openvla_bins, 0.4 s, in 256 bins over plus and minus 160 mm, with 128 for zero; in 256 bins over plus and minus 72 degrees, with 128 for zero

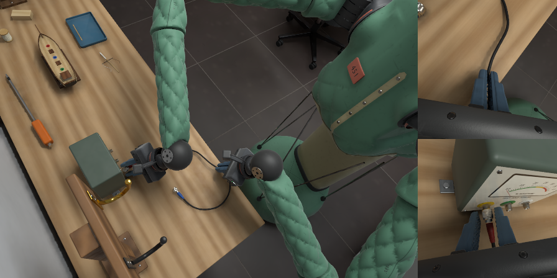R -259 95 878, -82 24 52, -42 -88 -24, 23. L 39 97 918, -57 12 82, 46 -77 43, 4. Camera 897, 12 -43 -90

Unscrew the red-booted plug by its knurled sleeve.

128 128 128 64 167 100 53 128 128 128 128 128 128 0
